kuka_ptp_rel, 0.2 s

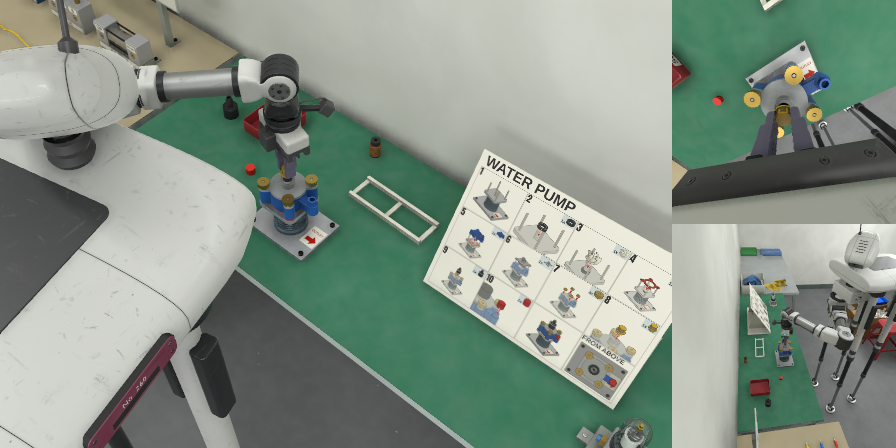R joints -66 95 82 126 82 94 149, 623 19 179, -1 1 -100, -50 -87 0, 18. Torso joints 661. Base. Camera -206 -543 1250, 55 30 -78, 47 -88 -1

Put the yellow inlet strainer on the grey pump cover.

PTP_REL {A1 -0.01, A2 -0.38, A3 0.77, A4 0.14, A5 0.76, A6 -0.41, A7 -0.03}
GRIP(16.3)
